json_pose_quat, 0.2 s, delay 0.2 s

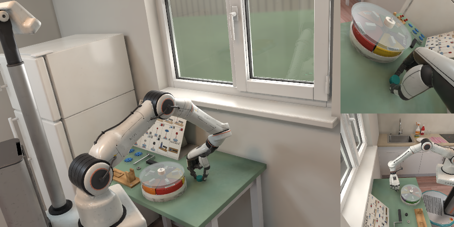R 610 290 21, 0 0 -100, -49 87 0, 12, tips 22 44 176, 22 92 177, 10 61 95, -14 58 85, -30 58 76. Base. Camera -69 -1045 957, 37 86 -36, 88 -44 -15
{"arm": {"position": [0.610, 0.290, 0.021], "rotation": [0.001, 0.256, -0.967, 0.000], "gripper": 0.012, "thumb": [0.022, 0.044, 0.176], "index": [0.022, 0.092, 0.177], "middle": [0.010, 0.061, 0.095], "ring": [-0.014, 0.058, 0.085], "little": [-0.030, 0.058, 0.076]}, "base": [0.000, 0.000, 0.000]}

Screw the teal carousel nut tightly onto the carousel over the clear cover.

{"arm": {"position": [0.610, 0.290, 0.032], "gripper": 0.000, "thumb": [0.023, 0.058, 0.172], "index": [0.024, 0.079, 0.174], "middle": [0.010, 0.062, 0.090], "ring": [-0.015, 0.059, 0.080], "little": [-0.030, 0.059, 0.073]}}
